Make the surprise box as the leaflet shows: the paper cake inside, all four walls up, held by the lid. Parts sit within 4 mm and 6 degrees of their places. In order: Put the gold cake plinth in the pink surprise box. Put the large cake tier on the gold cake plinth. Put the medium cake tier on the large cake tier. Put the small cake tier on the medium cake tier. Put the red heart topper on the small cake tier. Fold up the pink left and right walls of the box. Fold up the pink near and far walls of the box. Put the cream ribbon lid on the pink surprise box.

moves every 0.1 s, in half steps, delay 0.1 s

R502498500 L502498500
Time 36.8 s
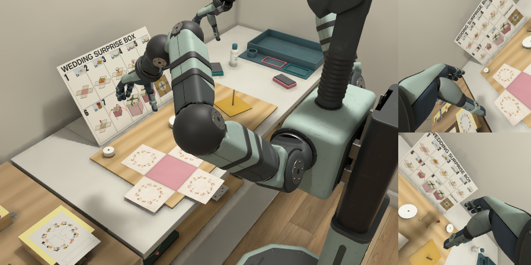C538 R508635554500600499420501560081t513490603i518589604m503590605r489590602e595591535 L464638457500600500580500441081t513510603i518411604m503411605r489410602e503601382

B499500503
B498501512
R504500499 B496501525
B494501538
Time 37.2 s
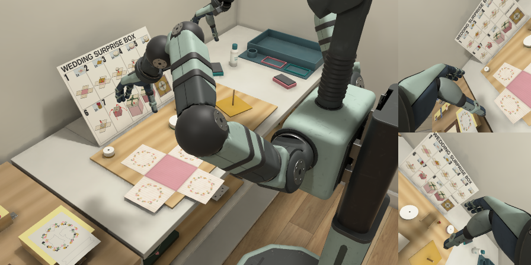C538 R505635551501600499418501557081t513490603i518589604m503590605r489590602e592591535 L464638452500600500582500443081t513510603i518411604m503411605r489410602e505601378

B492502550
B491502560
B490502568
B489502573
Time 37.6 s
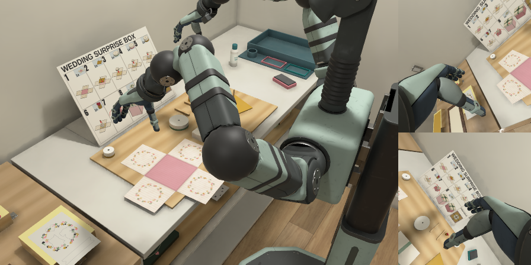C538 R493635535501600500411501545081t513490603i518589604m503590605r489590602e584591532 L467637431500600500589500455081t513510603i518411604m503411605r489410602e515601366

B487503579
B487503579
B487503580
B488502577
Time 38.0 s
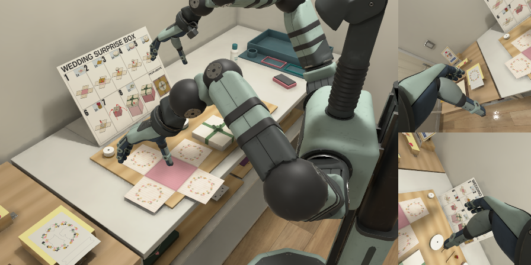C538 R479635506501600500403501524081t513490603i518589604m503590605r489590602e568591523 L476638399500600500597500477081t513510603i518411604m503411605r489410602e538601347

B489502572
B490502566
B491502556
B492502547
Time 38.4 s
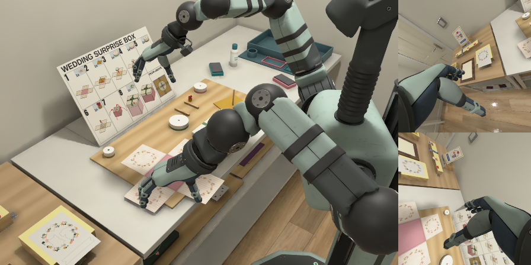C538 R471635475501600500400501502081t513490603i518589604m503590605r489590602e553591510 L492638370500600501600500499081t513510603i518411604m503411605r489410602e567601332

B494501535
B497501522
hold
hold
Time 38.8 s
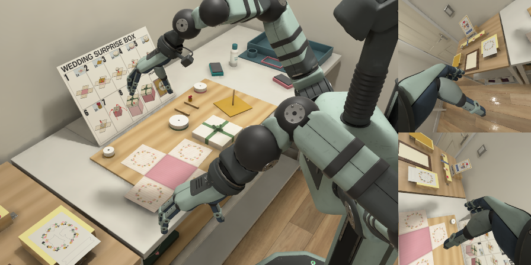C538 R471635464501600500400501494081t513490603i518589604m503590605r489590602e549591506 L500637361500600501600500506081t513510603i518411604m503411605r489410602e577601329

hold
hold
L506498501
hold
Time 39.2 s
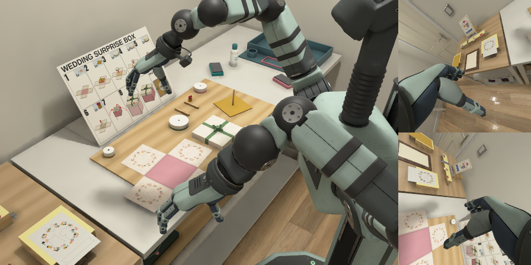C538 R470635465501600500400501494081t513490603i518589604m503590605r489590602e549591506 L499638362500600500600500506081t513510603i518411604m503411605r489410602e577601329

hold
hold
hold
Ri499500500m500494500r500499500
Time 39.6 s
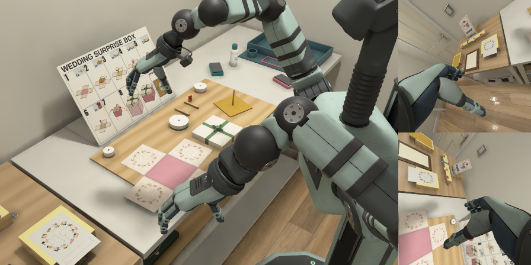C538 R470635465501600500400501494081t513490603i518589604m503590605r489590602e549591506 L499638362500600501600500506081t513510603i518411604m503411605r489410602e577602329

Ri497500500m500472495r500483501
Ri496500500m501453477r501456489
Ri496500500m502455463r502446464
Rm502474466r502462455
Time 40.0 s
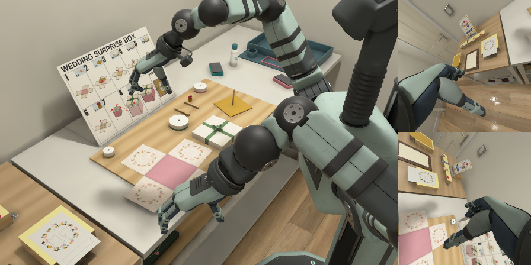C538 R470635465501600500400501494065t513490603i514589604m504545586r490548592e549591506 L499638362500600500600500506081t513510603i518411604m503411605r489410602e577602329

Rm501491480r501485464
Rm500498492
Rm500499495r500500494
Rm500500496
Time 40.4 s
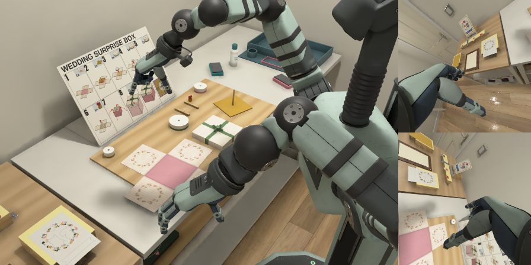C538 R470635465501600500400501494060t513489603i513588604m505536565r491533557e549591506 L499638362500600500600500506081t513510603i518411604m503411605r489410602e577602329

Re514488489
Re531476478
Re538472471
Re537474467
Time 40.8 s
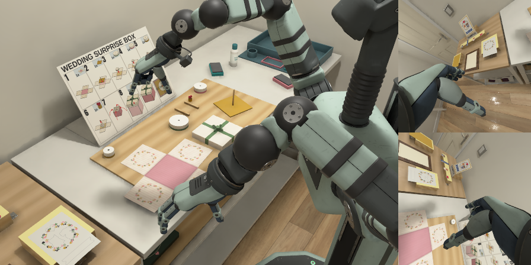C538 R470635465501600500400501494060t513489603i513588604m505537562r491534555e552589504 L499638362500600500600500506081t513510603i518411604m503411605r489410602e577601329

R502498502e534478465
Re532480462
Re530482460
Re527486459
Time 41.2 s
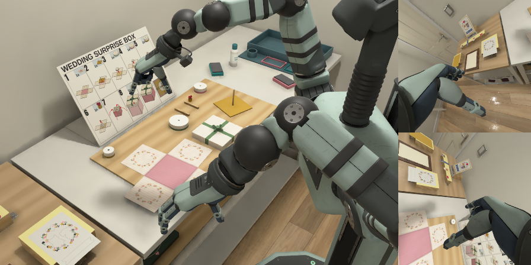C538 R470635465501600500400501494060t513489603i513588604m505537562r491534555e562583494 L499638362500600500600500506081t513510603i518411604m503411605r489410602e577601329

R503498504e525490455
Re520492454
Re518494452
Re513498449
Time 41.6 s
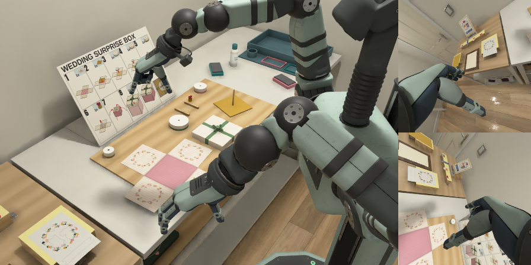C538 R470635465501600500400501494060t513489603i513588604m505537562r491534555e567581485 L499637362500600500600500506081t513510603i518411604m503411605r489410602e577601329

R502498502500500502500e509502450
Re505504450
Re499508449
R508506513500498500500t500503501i500497501e502508453
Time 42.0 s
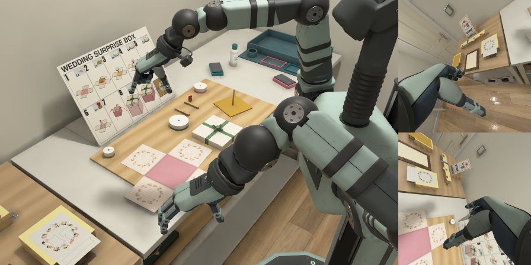C538 R470635465501600500400501495060t513489603i513588604m505537562r491534555e568581474 L499638362500600501600500506081t513510603i518411604m503411605r489410602e577601329

R528522544500496500500t500506501i500494501e505510448
R547534571500492500500t500508500i500491496e510510452
R558538585498492500500t500510495i500490491e507508468
R558540589498492500500t500511490i500492489e503502491
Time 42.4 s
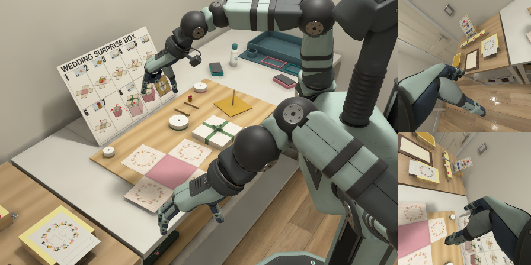C538 R478641477500600500400500490046t513498604i513576603m505537562r491534555e571583465 L499638361500600501600500506081t513510603i518411604m503411605r489410602e577601329

R557542590500490500500t500511487i500493488e498498511
R557544590500490498500t500510490i500492493e496494525
R558544589500492498500t500510494i500491496e494492534
R558544589500492500500t501511498i501490499e491492540
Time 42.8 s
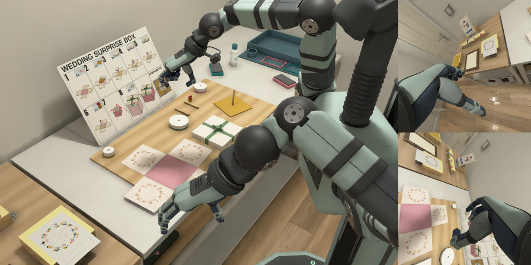C538 R489649493500600500401500485030t513510592i513568592m505537562r491534555e571582467 L499638362500600501600500506081t513510603i518411604m503411605r489410602e577602329

R558544589500490500500t501510499i501489500e489492551
R558544589500490498500t501510500i501492500e479496553
R558544589502492498500e462502547
R556544588502492500500i500497500e447510546
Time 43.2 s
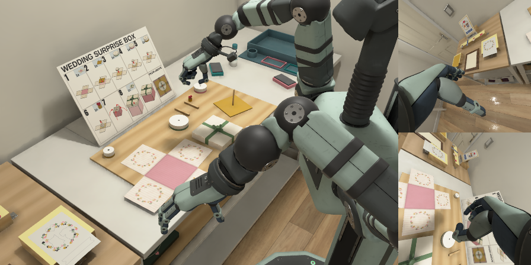C538 R502659513500600500402500478011t514523591i514556592m505536562r491534555e567581479 L499637362500600500600500506081t513510603i518411604m503411605r489410602e577601329

R556544588500490500500t500498500e439518556
R558544589500490500500t500495499i501496499m500500498r500500499e452520573
R558542589500492500500t500498500i500499500m501500500r500500501e477514587
R558542589500492498500t500503500m500500501
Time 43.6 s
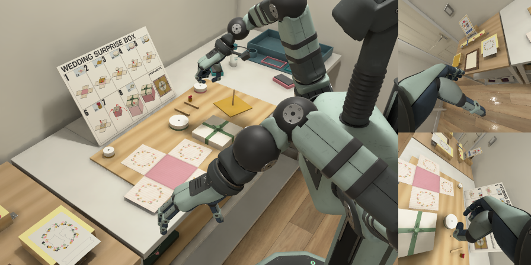C538 R514668531500600500404500472012t514521590i515553591m505536561r491534555e558584494 L499638362500600501600500506081t513510603i518411604m503411605r489410602e577602329

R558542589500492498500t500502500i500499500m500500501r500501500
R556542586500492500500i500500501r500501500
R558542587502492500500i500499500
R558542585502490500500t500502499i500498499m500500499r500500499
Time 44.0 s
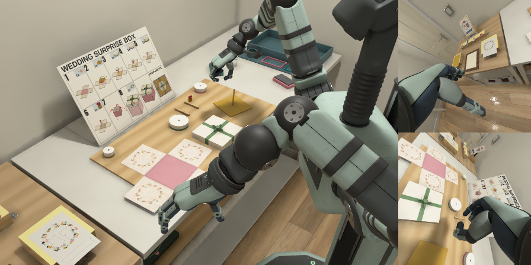C538 R526678550500600500406500466010t514523590i515554592m505536562r491534555e560589515 L499637362500600500600500506081t513510603i518411604m503411605r489410602e577602329

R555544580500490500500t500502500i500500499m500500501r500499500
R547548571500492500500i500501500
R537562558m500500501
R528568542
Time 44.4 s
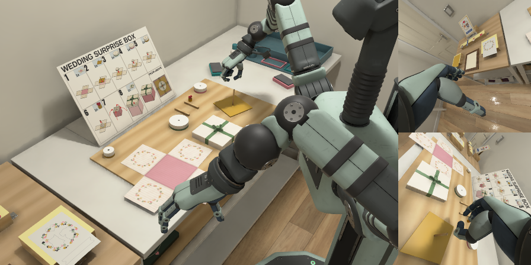C538 R535686564500600499408500461008t514525590i515554591m505536563r491534555e564595529 L499637362500600500600500506081t513510603i518411604m503411605r489410602e577602329

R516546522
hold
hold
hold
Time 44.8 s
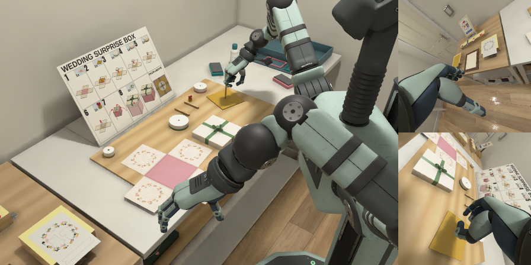C538 R537695568500600500408500461008t514525590i515554592m505536563r491533555e565602537 L499637362500600500600500506081t513510603i518411604m503411605r489410602e577602329

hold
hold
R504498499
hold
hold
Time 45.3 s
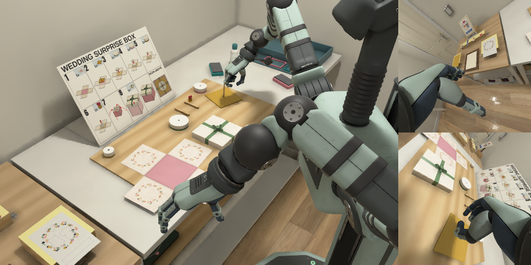C538 R538694568500600500408500461008t514525590i515554592m505536563r491533555e565601537 L499637362500600500600500506081t513510603i518411604m503411605r489410602e577602329

R498496502
R484498525
R470500550e497532529
R463500564e494544536
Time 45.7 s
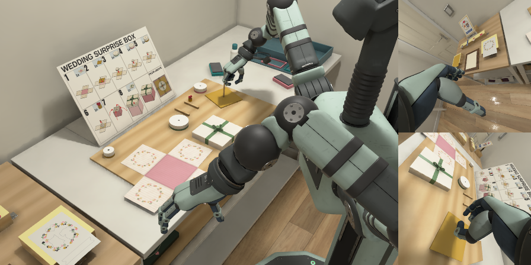C538 R534694573500600500408500461008t514525590i515554592m505536563r491533555e565604540 L499637362500600500600500506081t513510603i518411604m503411605r489410602e577602329

R464500561
R478498538
hold
R502496498
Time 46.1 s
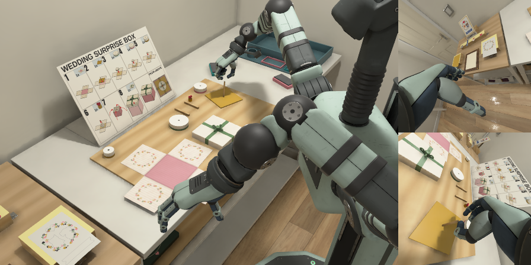C538 R529695582500600499408500461008t514525590i515554592m505536563r491533555e566610545 L499637362500600500600500506081t513510603i518411604m503411605r489410602e577602329

hold
R500502498
R500516500502500500500
R500528502
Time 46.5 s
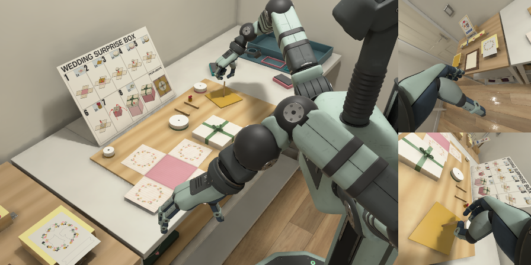C538 R529696582500600500408500461008t514525590i515554592m505536563r491533555e565611545 L499637362500600500600500506081t513510603i518411604m503411605r489410602e577602329

R500532502
R500530500
R502530498
R502526498
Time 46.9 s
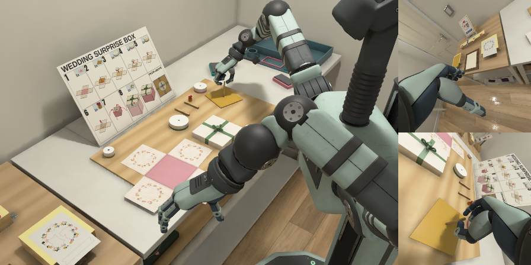C538 R529703582500600500408500461008t514525590i515554592m505536563r491533555e564615547 L499637362500600500600500506081t513510603i518411604m503411605r489410602e577602329

R502516500
R502504500
hold
hold
hold
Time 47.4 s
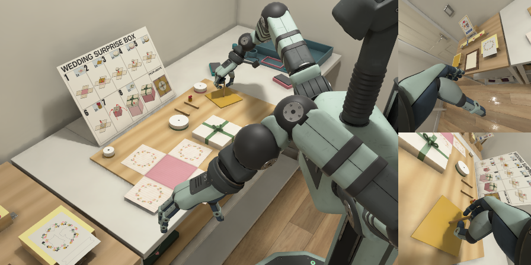C538 R529705582500600500408500461008t514525590i515554592m505536563r491533555e564616548 L499637362500600500600500506081t513510603i518411604m503411605r489410602e577602329

Rt500501500i500498500
Rt500504500i500495500
hold
Ri500495500
Rt500502500i500495500
Ri500495500
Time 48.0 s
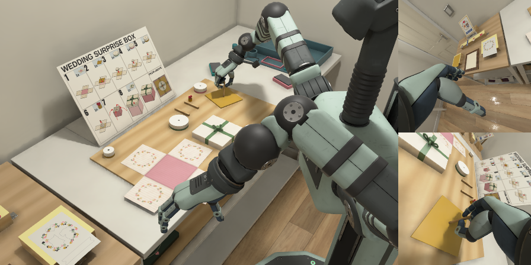C538 R529705582500600500408500461002t514529590i515549592m505536563r491533555e564616548 L499637362500600500600500506081t513510603i518411604m503411605r489410602e577602329

Rt500502500i501495500
Rt500503500i501495499
Rt500500499i500498499
Rt500501499m500500498r500500499
Rr500500498
Rt501503499i501498499m500500498
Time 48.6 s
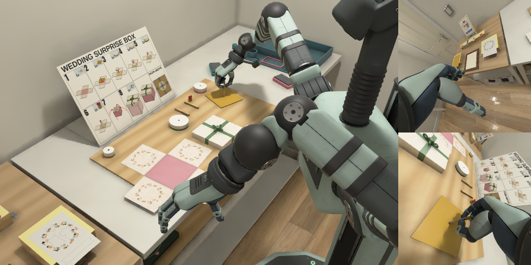C538 R529705582500600500408500461000t514529590i516545592m505536561r491533554e564616548 L499637362500600500600500506081t513510603i518411604m503411605r489410602e577602329

Rm500500498r500501498
R502498498
hold
R502496498 L502502502500502500500
R502486498 L493514518500510500500
R502472498 L482526536500522500500
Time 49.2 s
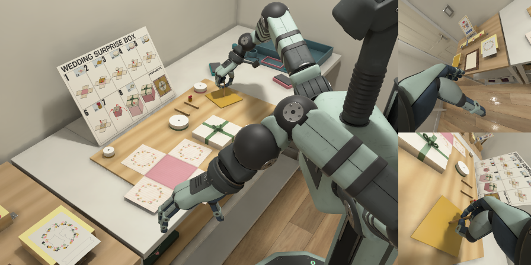C538 R529704582500600500408500461000t515530590i516545592m505536559r491534553e564615547 L499639364500600500600500503081t513510603i518411604m503411605r489410602e576602329

R502448498 L476532547500526500500
R503430495 L476532549500528500500
R500424488 L478534549500528502500
R493436473500498500500 L480534546502528502500
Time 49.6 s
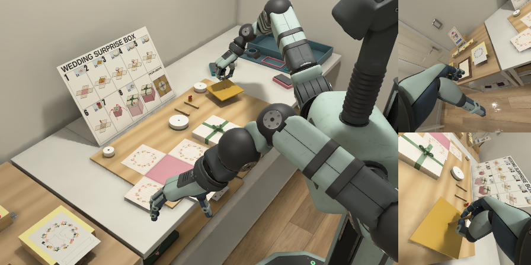C538 R529692581500600501408500461000t515530590i516545592m505536559r491534553e566608543 L493646374500600500599500483081t513510603i518411604m503411605r489410602e570603330

R480458447500494500500 L477532545502526500500
R470478424500490500500 L476534547500526500500
R464492409500488500500 L474534549500528500500
R463498407500490500500 L476534547502528500500
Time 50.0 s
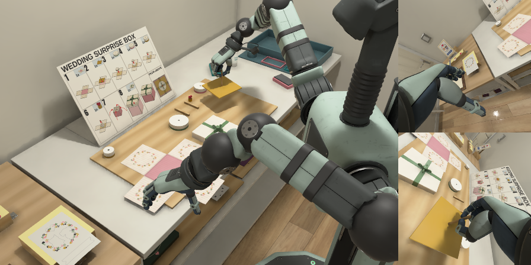C538 R523686567500600501410501456000t515530590i516545592m505536559r491534553e559601533 L488653384501600500594499465081t513510603i518411604m503411605r489410602e563604333

R462498403500490500500 L478532547502528502500
R462498403500490500500 L480532546500526502500
R461498403500488502500 L480532548500526502500
R461498403500488500500 L478532549500528500500
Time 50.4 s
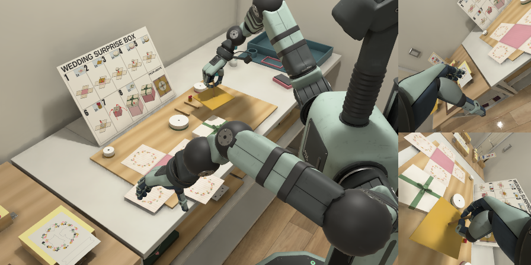C538 R514686547500600501414501449000t515530590i516545592m505536559r491534553e551596519 L483660395500600500585500447081t513510603i518411604m503411605r489410602e555606336

R462498403498490500500 L476532549502528500500
R462498403498490500500 L476534549502528500500e452520527
R463498405500490500500 L478534549500526502500e454522528
R463498405500488500500 L478532549500526502500
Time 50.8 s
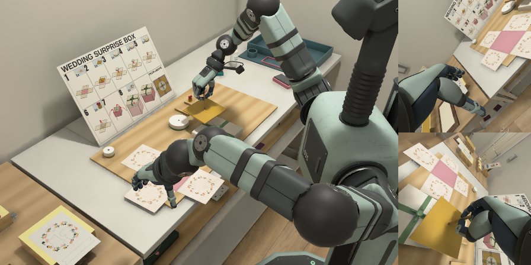C538 R506686528500600501418501443000t515530590i516545592m505536559r491534553e546593505 L477667405500600500573500431081t513510603i518411604m503411605r489410602e546609342

R463498405500490500500 L478532549500526500500
R461498403500490502500 L478532549500528500500
R461498403500490502500 L478532549500528500500
R463498405498488500500 L478532547500526502500
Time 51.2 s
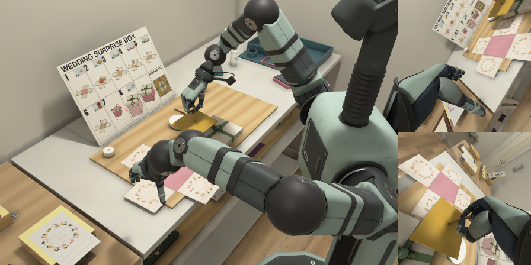C538 R497686508500600501423501437000t515530590i516545592m505536559r491534553e543593490 L472674415501600500557499418081t513510603i518411604m503411605r489410602e538613351

R463498405498488500500 L476534549500526502500
R463498407500490502500 L478532549502526500500
R463500407500490502500e488516435 L480532546502528500500
R463502407500490500500e493512450 L481534542500526500500
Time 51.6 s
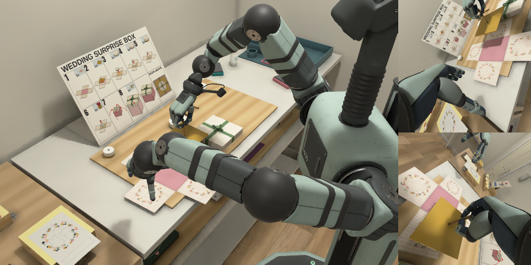C538 R489686488500600501428501431000t515530590i516545592m505536559r491534553e542594477 L467681426501600500540500409081t513510603i518411604m503411605r489410602e530618361

R467508418500490500500e495508474 L482542536500520502500
R475516437498492502500e493508495 L486548533500512502500
R484532458e483512507 L490554526
R492546475500498500500e475520507 L493554519
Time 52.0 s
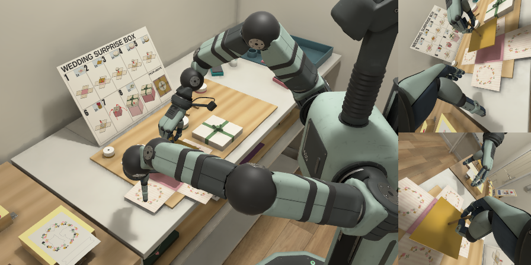C538 R483689475500600501432500427000t515530590i516545592m505536559r491534553e541595474 L464690432500600500531500405081t513510603i518411604m503411605r489410602e526623368

R496556489 L497536509
R499558496
R502536500
hold
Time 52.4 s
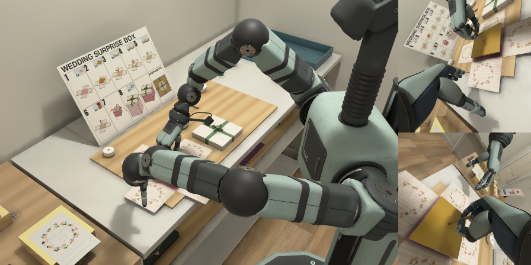C538 R482701473500600501432501426000t515530590i516545592m505536559r491534553e535600475 L463696434500600500531500405081t513510603i518411604m503411605r489410602e524627370

hold
hold
hold
hold
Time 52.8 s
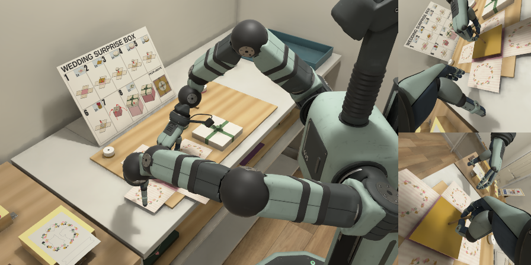C538 R482701473500600501432501427000t515530590i516545592m505536559r491534553e535601475 L463696434500600500531500405081t513510603i518411604m503411605r489410602e524627370

hold
L504498499
hold
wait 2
R500504500495500505500
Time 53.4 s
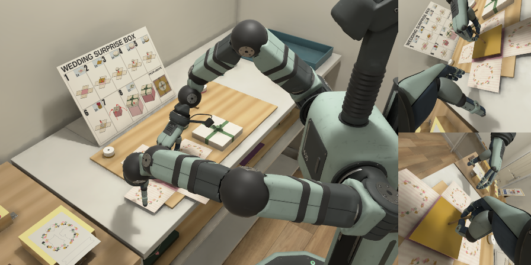C538 R482701473500600501432501427000t515530590i516545592m505536559r491534553e535601475 L463696434500600500531500405081t513510603i518411604m503411605r489410602e524627370

R498510500489500508500
R498512502
R500508502
L504498499
